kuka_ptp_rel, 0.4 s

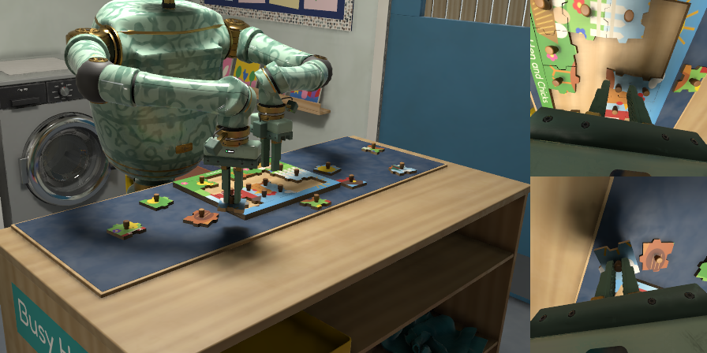R joints 98 31 -91 69 -125 105 60, 613 -219 84, 0 0 -100, -82 -58 0, 12. L joints 88 13 -82 90 -142 118 120, 491 13 75, 0 1 -100, 99 -11 0, 29. Torso joints 265. Base. Camera 1514 -1017 560, -67 66 -34, 70 72 3

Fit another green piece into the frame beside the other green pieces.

R: PTP_REL {A1 1.76, A2 -5.83, A3 -3.20, A4 3.07, A5 2.80, A6 -2.04, A7 -23.41}
R: GRIP(0.4)
L: PTP_REL {A1 0.10, A2 17.64, A3 0.95, A4 12.77, A5 2.63, A6 -0.34, A7 -4.51}
